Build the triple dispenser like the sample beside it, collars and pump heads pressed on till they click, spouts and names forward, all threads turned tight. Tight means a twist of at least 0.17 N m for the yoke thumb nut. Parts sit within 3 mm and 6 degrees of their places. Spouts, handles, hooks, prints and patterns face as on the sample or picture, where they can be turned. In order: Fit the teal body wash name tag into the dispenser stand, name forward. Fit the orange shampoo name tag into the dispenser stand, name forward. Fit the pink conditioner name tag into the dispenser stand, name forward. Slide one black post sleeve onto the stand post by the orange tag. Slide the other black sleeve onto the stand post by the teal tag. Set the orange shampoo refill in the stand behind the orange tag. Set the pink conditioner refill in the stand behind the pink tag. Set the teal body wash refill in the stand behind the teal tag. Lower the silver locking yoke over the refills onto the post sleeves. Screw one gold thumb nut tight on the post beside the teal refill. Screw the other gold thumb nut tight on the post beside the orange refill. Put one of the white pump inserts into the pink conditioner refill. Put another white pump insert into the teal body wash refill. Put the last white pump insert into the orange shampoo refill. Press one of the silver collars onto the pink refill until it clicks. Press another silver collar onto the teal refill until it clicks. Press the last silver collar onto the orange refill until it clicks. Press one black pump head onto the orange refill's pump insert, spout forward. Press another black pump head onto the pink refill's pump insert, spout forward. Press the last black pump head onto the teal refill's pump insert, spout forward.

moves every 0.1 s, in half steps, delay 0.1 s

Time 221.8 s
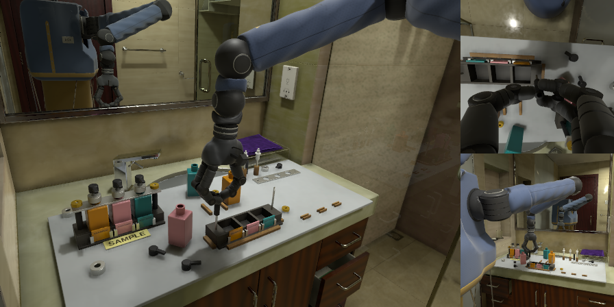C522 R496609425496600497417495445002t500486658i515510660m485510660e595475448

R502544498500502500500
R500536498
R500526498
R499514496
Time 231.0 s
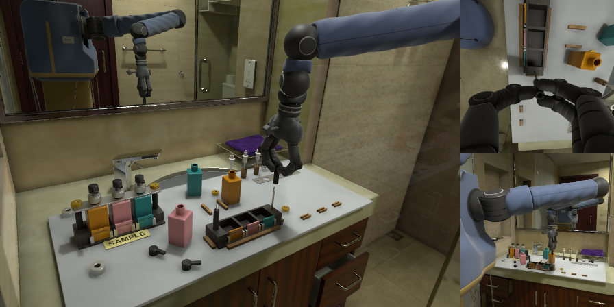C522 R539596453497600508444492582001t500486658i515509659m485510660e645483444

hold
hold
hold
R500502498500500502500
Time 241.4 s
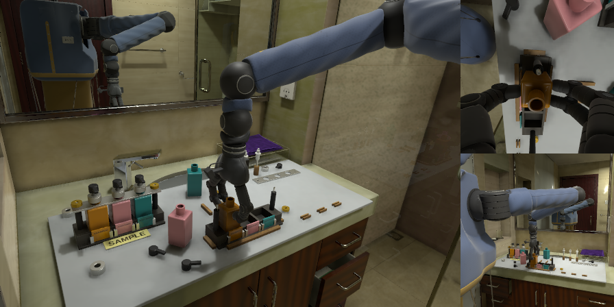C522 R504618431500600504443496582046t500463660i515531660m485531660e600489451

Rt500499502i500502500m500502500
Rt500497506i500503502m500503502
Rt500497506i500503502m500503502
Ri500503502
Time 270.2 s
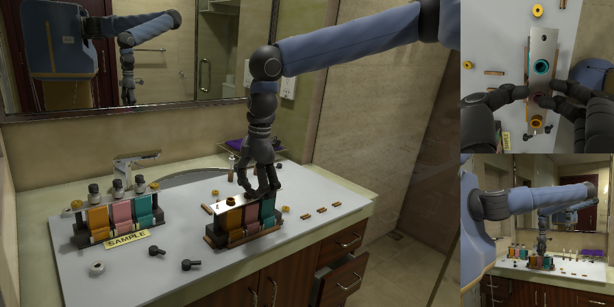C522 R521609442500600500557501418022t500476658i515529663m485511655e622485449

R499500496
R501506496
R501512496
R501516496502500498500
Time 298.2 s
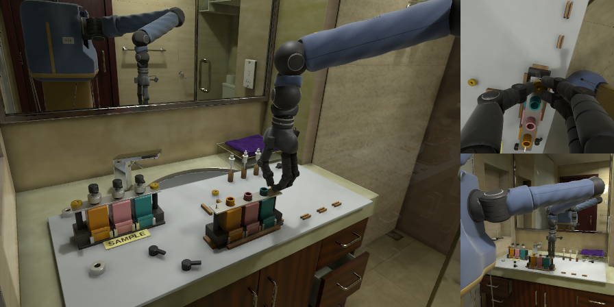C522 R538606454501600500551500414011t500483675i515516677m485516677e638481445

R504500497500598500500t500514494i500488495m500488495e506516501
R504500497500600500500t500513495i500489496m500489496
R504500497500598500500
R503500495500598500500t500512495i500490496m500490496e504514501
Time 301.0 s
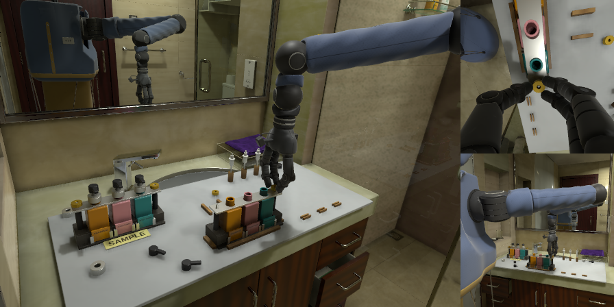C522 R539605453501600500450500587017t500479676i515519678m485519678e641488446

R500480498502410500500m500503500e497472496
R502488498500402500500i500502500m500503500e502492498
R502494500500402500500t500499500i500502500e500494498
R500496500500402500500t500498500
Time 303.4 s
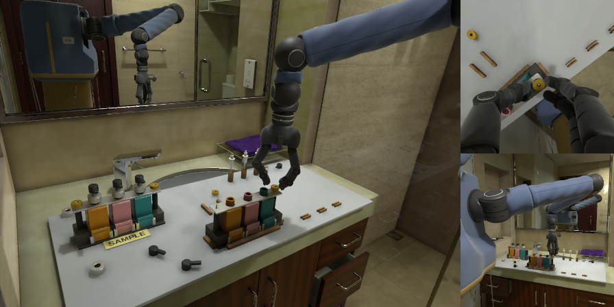C522 R538603453501600501600499494025t500476676i515523678m485523678e637475444

hold
hold
hold
R499508496500500500500t500504500i500495500m500496500
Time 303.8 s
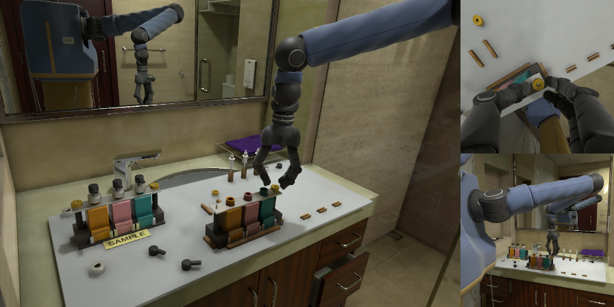C522 R538603453501600500600499501025t500476676i515523678m485523678e637475444

R499516496
R500514498m500496500
R500504498500504500500t500499500i500500499m500501500
R500500498500528500500t500506498i500495498m500495498
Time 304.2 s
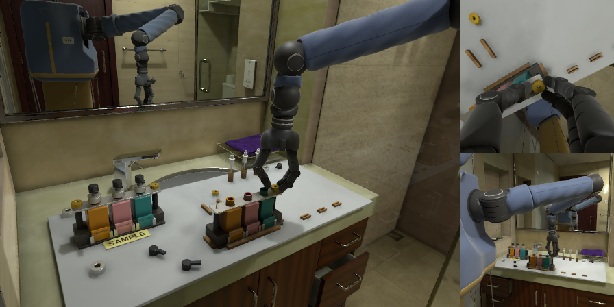C522 R538606453501600500600499500018t500479676i515519678m485519678e636477445

R500500498500556502500t500514494i500489496m500489496
R500500500500578502500t500518493i500485495m500486495e504516501
R502498500500590500500t500519491i500483493m500485494
R500498500500596500500t500521490i500482493m500484494
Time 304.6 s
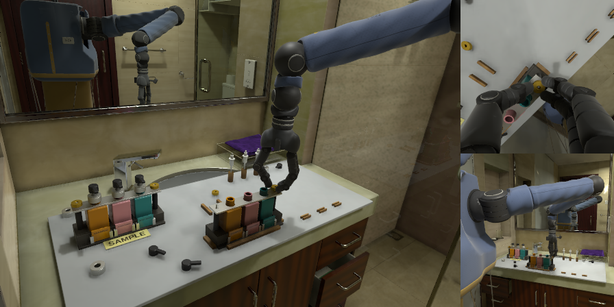C522 R538606454501600500587500451012t500482675i515517677m485516677e637479445

R502498500500596500500t500523489i500481492m500483493e502516502
R502498498500598500500t500523489i500480492m500482493
R502498498500598500500i500480492
R504498497500598500500e504514501
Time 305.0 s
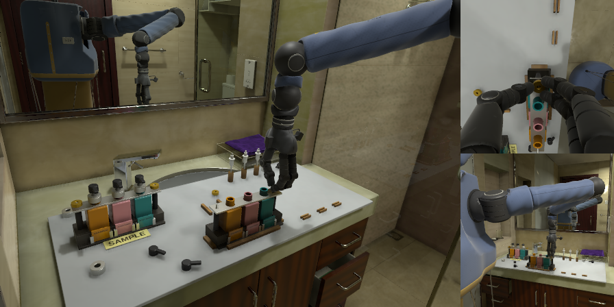C522 R538606454500600500534500406011t500483674i515516677m485516677e639482445

R504498497500596500500t500522490i500481492m500483493
R504498497500598498500t500521490m500484493
R503498495500598498500t500520491i500483493e502512502
R501498496500596500500m500485494
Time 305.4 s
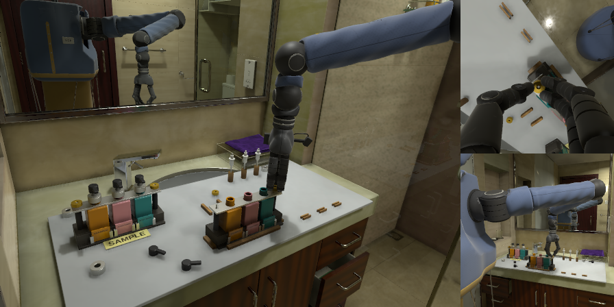C522 R539606454501600500465501406010t500483674i515516677m485515677e640484445

R501498496500596500500t500519491
R503498495500596500500e504514501
R503498493500598500500t500519492i500484494m500486494
R501498494500596500500t500518492
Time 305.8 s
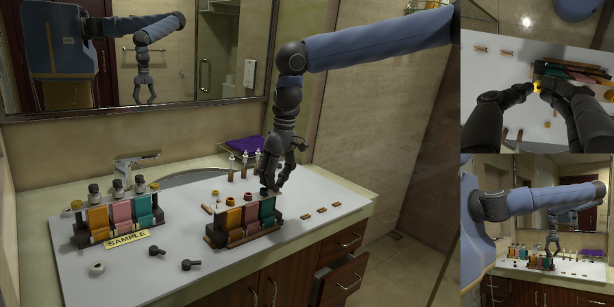C522 R539606454501600501412501452011t500483675i515516677m485516677e641486446

R501498494500596500500e504514501
R501498494500598500500
R501498494500598500500e500506500
R499500494500598500500t500517493i500486495m500487495
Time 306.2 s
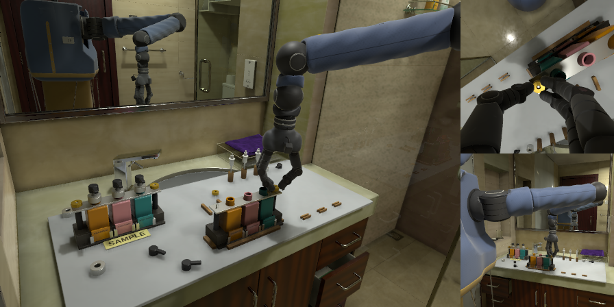C522 R540606453501600500402501520011t500483675i515515677m485516677e642488446

R499498494500598500500
R499498494500598500500i500486494m500488495e504512501
R499500494500596500500t500516493
R497498495500584500500t500515494i500486494m500489496
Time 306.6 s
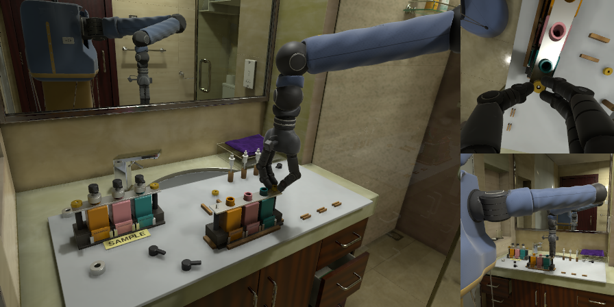C522 R539606453501600500439500579011t500483675i515516677m485516677e642490446

R499498496500570500500t500514494i500487494e498506500
R499498496500540500500
R499498496500516500500i500487495
hold
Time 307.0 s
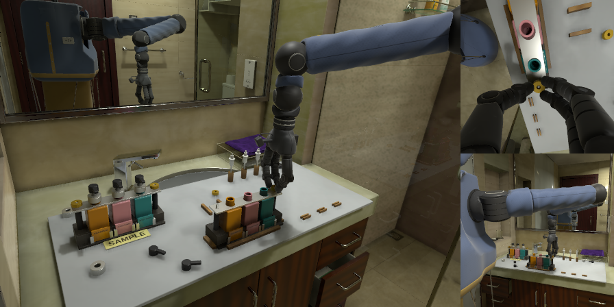C522 R539606453501600500468500595011t500483675i515516677m485516677e642490446

hold
Rt500511496i500490496m500491497
R499496496502494500500t500504499i500496499m500497499
R499490496502472500500t500499500i500501500m500501500
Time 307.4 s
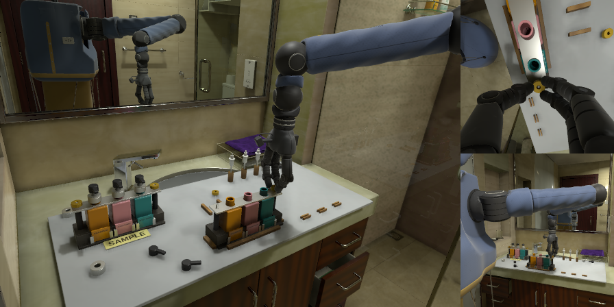C522 R539606453501600500467500594012t500482675i515516677m485516677e642490446

R502486498500444500500t500498500i500502500m500502500
R502482498500422500500t500497500i500502500m500503500
R502480498500410500500t500498500i500503500m500503500e502488498
R500486498500404500500t500497500i500504500m500504500e500486498
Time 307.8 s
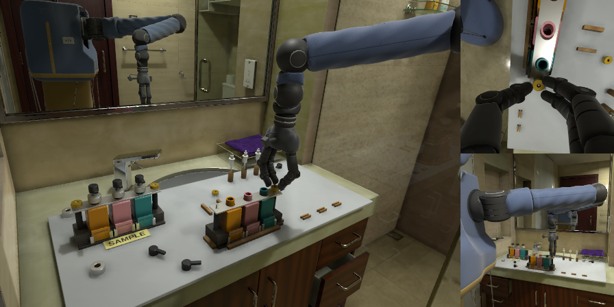C522 R539603453501600500425500566018t500479675i515519678m485519677e642489446

R500494500500402500500t500497501e498490498
R500498500500402500500m500503501
R500496500500402500500t500498501i500502501
R500496500500404500500e500494500
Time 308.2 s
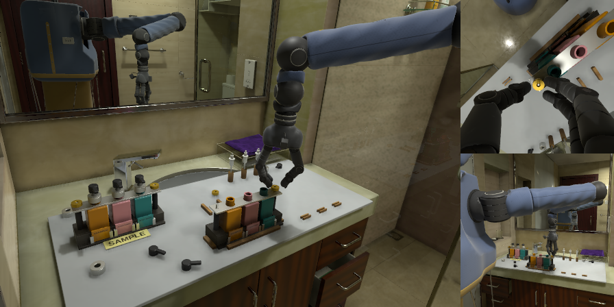C522 R539603453501600500400501501024t500476676i515522678m485523678e642487445

R500496498502404500500
R498496498502404500500e492488500
R498498498500402500500
R498496500500402500500
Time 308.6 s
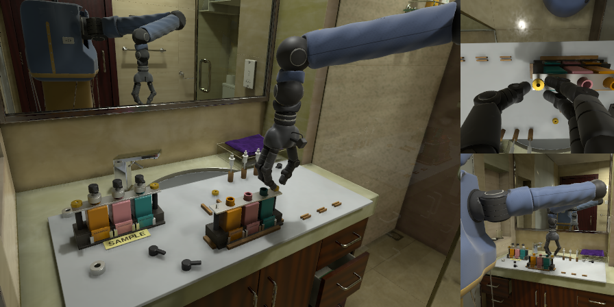C522 R539603454501600500424501436025t500476676i515523678m485523678e641484445

R500496500500404500500e498496500
R498498498502402500500
R495496497502402500500e492488500
R497496496500404500500
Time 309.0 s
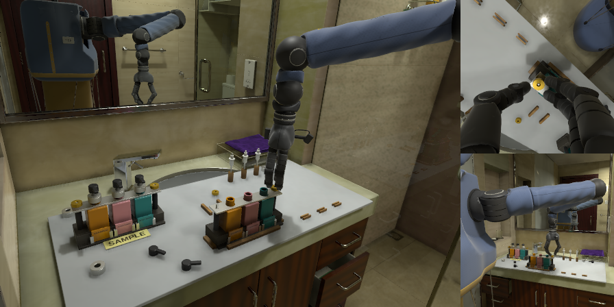C522 R539603454501600501484501401025t500476676i515523678m485523678e640483445

R497496496500402500500
R499498496500404500500e494490499
R497498496500402500500
R497496496500404500500
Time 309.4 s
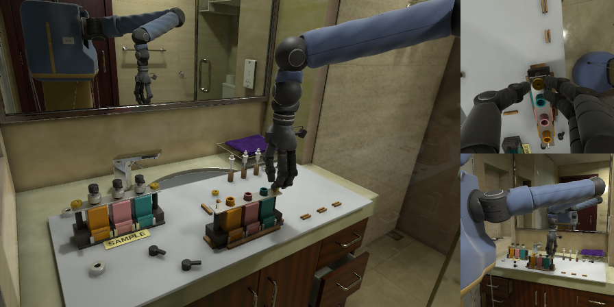C522 R538603454501600500552500415025t500476676i515523678m485523678e639480445

R499496494500404500500e498494500
R499496494502404500500
R499496496502406500500e496488499
R499498496500414500500
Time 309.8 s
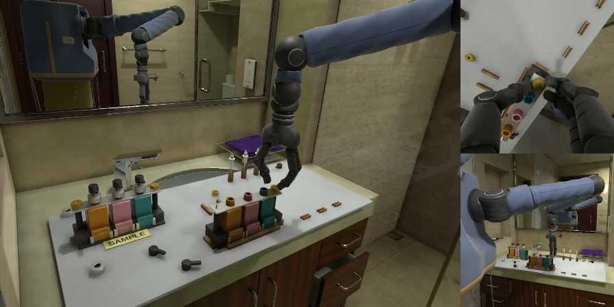C522 R538603454501600501595499468025t500476676i515523678m485523678e638478445

R499496494500430500500
R499498496500458500500
R499496496
R499496496500498500500
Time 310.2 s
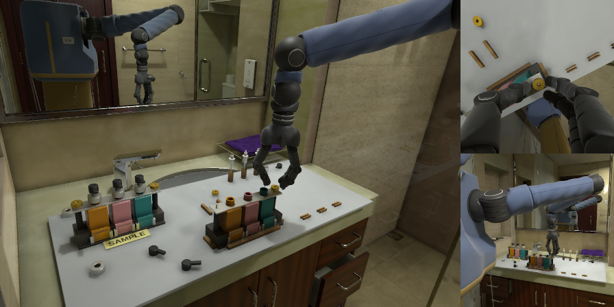C522 R538603453501600500600499501025t500476676i515523678m485523678e637477445

hold
R500498498t500504500i500495500m500496500
R502508498t500505500i500494500m500495500
R501518496m500495500
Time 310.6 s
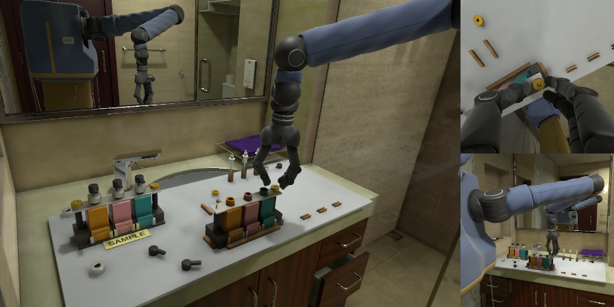C522 R538604453501600500600499501019t500479676i515520678m485520678e637477445

R501516496t500507498i500494498m500494498e498506502
R500506498500504500500t500501500i500499500m500499500
R500502498500528500500t500504499i500496499m500497499
R500502498500556500500
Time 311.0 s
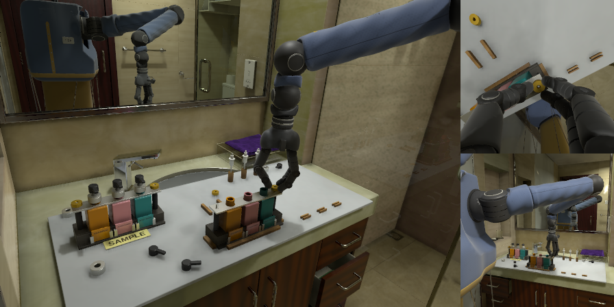C522 R538606453501600501600499493014t500481676i515518678m485518678e637478445

R502502500500578500500t500505498i500495498m500496498e504514501
R502502500500590500500t500505498m500496498
R502500500500596500500t500506498i500494499m500495499
R502500500500600500500t500507498i500494499m500495499e509518502
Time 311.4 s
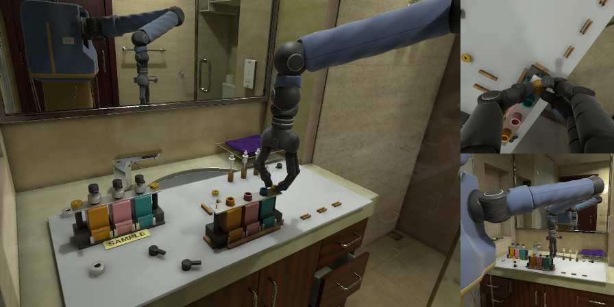C522 R538606454501600500578500438012t500482676i515517677m485517677e638481445

R504500497500600500500
R504500497500600500500i500494498e506512501
R504502497500598500500
R504500497500600500500t500508497
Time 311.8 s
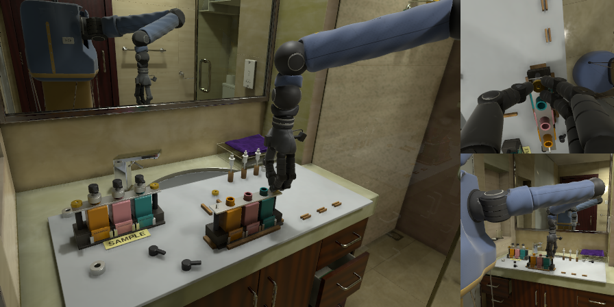C522 R539606454501600500518500402012t500482676i515516677m485516678e639483445

R504500497500598500500e506514501
R504500497500598500500t500507498i500496499m500497499
R503500495500598500500t500506498
R503502495500600500500e506516501
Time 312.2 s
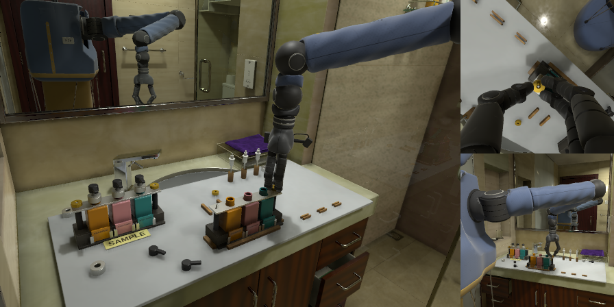C522 R539606454500600501450501414012t500482676i515516678m485516678e641485445

R503502493500598500500t500505498i500496499
R503500493500600500500m500498499
R503500493500598500500i500497499e506514501
R503500493500600500500i500496499m500497499
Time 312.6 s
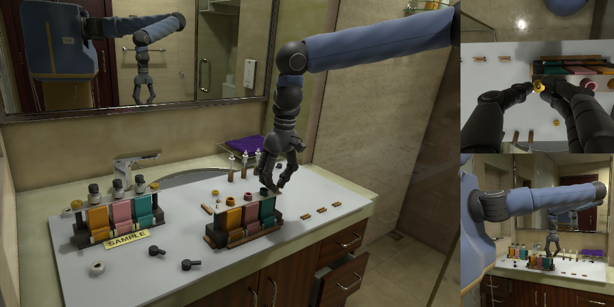C522 R539606454500600501406501467012t500482676i515516678m485516678e641488446

R501500494500600500500e504512501
R501500494500600500500t500507497m500495498
R501500494500598500500i500496499e504512501
R499500494500598500500
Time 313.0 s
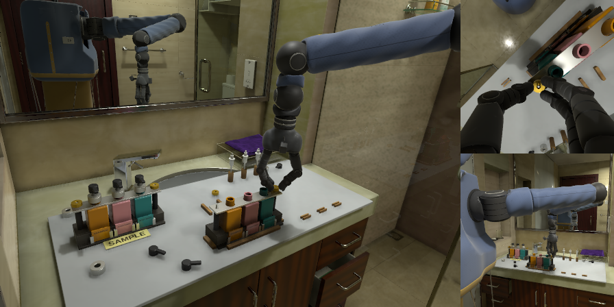C522 R540606453501600501407500537012t500482675i515517678m485516677e642489446

R499500494500598500500i500494498e498508500
R499500494500598500500
R499500494500586500500
R499500496500572500500
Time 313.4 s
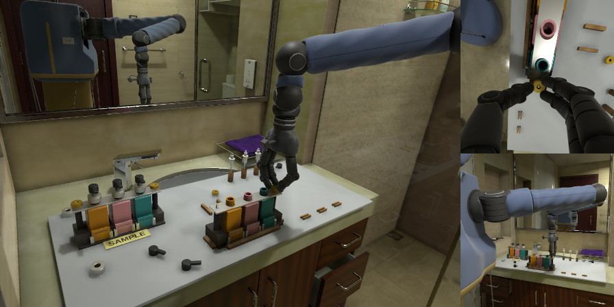C522 R539606453501600501450500587011t500483675i515516678m485516677e642491446

R499500496500542500500
R499500496500518500500
Re498498500
hold
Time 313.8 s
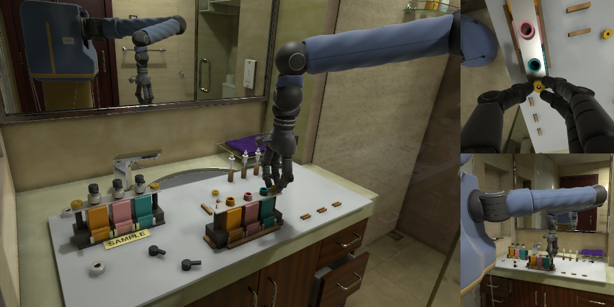C522 R539606453501600501468500595011t500483675i515516678m485516677e642492446

hold
R501498496t500505499i500496499m500496499
R501496496500494500500t500502500i500498500m500499500
R499492496500472500500t500499500i500501500m500501500e500474498
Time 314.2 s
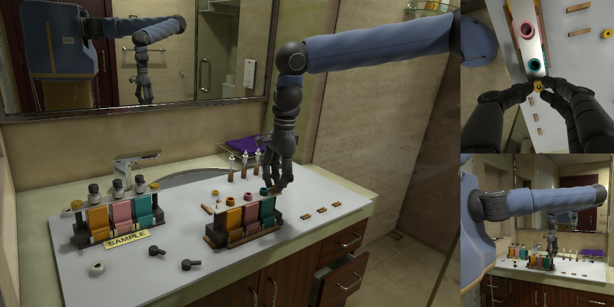C522 R539606453501600501467500594012t500482676i515517678m485517678e642491446

R500486498500446500500t500498500i500502500m500502500e497466496
R500482498500422500500t500497500i500503500m500503500e497474496
R504484497500410498500t500497500i500504500m500504500e502488498
R502486500500404500500t500496500i500504500m500504500e502490498
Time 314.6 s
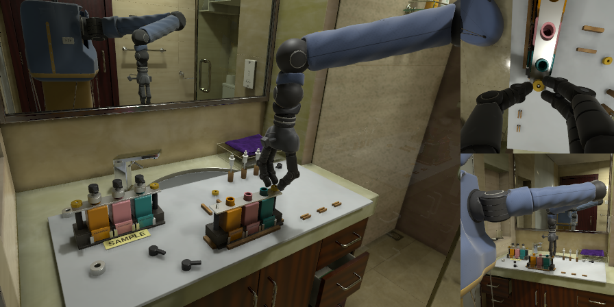C522 R539603453501600500425500566018t500479676i515520678m485520678e641485445

R502494500500404500500e498490498
R500496500500404500500m500502500
R500496498500402500500
R500496498500402500500t500499500e500498500
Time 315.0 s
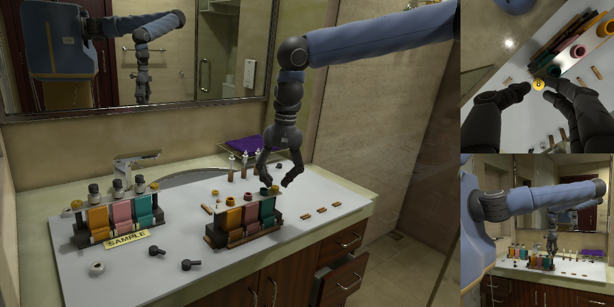C522 R540603453501600500400501501023t500477676i515522678m485522678e641483445

R500498498502404500500t500499501
R498498500502402500500e492488500
R498498498500402500500
R498494498500404500500
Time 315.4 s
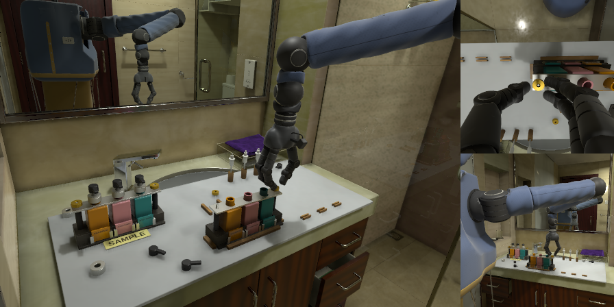C522 R539603454501600500423501436025t500476677i515523678m485523678e640481445

R500496498500406500500
R498496498500406500500
R498498498500406500500
R498498498502404500500
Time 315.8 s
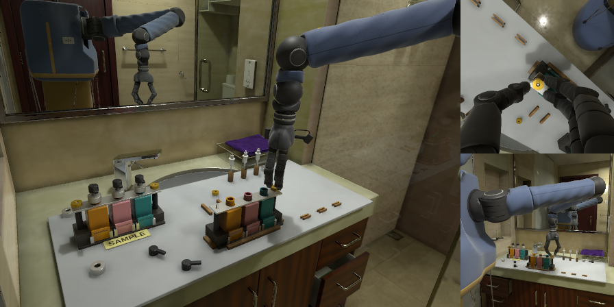C522 R539603454501600500482500402025t500476677i515523678m485523678e640480445

R497496496502402500500e494490499
R497496496500402500500
R497496496500404500500
R497498496500402500500e498492500
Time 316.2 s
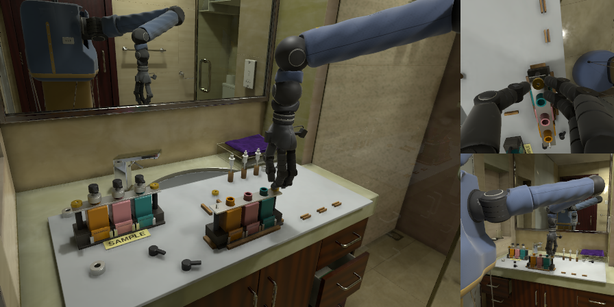C522 R538603454501600500550500413025t500476677i515523678m485523678e638478445

R499496494500402500500
R499496494500402500500e496490499
R499498494500404500500
R497496496502414500500
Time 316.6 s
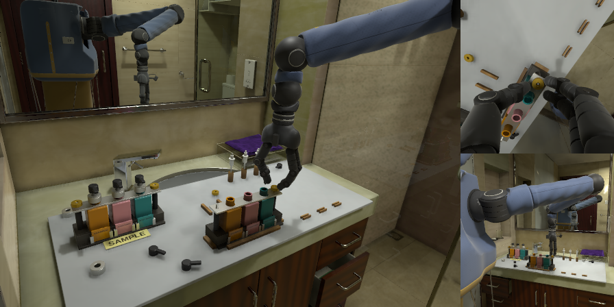C522 R538603453501600500594499467025t500476677i515523678m485523678e637476444

R499496496500428500500
R501496496500456500500
hold
hold
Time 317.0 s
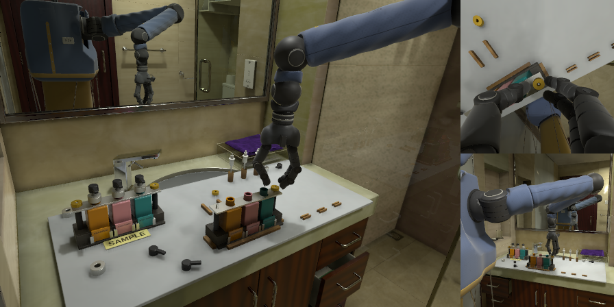C522 R538603453501600500600499502025t500476677i515523678m485523678e637475444

hold
R500510498t500506500i500495500m500496500
R502520498
R502518498i500495500m500496500
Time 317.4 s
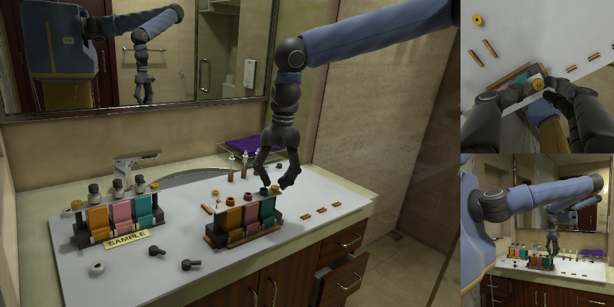C522 R538605453501600500600499501018t500480677i515519678m485520678e636476445

R500506498500504502500t500503499i500498500
R500502498500528502500t500505498i500497499m500497499
R502502498500556500500t500506498i500495498m500496499
R502502500500578500500t500506498i500494498m500495499
